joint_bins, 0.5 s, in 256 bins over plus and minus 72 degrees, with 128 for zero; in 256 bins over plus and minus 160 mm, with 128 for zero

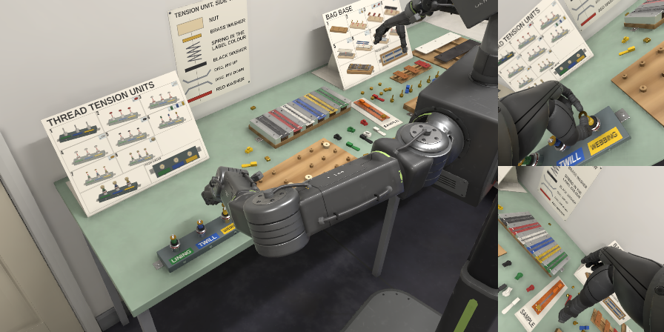R joints 34 91 -20 126 -103 71 -142, 442 -358 291, 0 0 -100, 100 0 0, 81, tips 13 -10 103, 18 89 104, 3 90 105, -11 90 102, -24 88 86. L joints 94 77 -122 107 62 -28 42, 491 344 80, -1 -13 -99, -99 13 0, 4, tips 15 -26 91, 15 -49 92, 5 -37 55, -9 -35 50, -18 -34 45. Torso joints 778. Base. Camera -157 873 933, 54 -53 -65, -72 -69 -4

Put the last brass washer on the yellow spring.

128 128 128 128 128 128 128 255 128 128 128 128 128 128 128 128 128 128 128 128 128 128 128 125 127 128 126 125 131 130 0 128 128 128 128 128 128 128 128 128 128 128 128 128 128 128 128 128 128 128
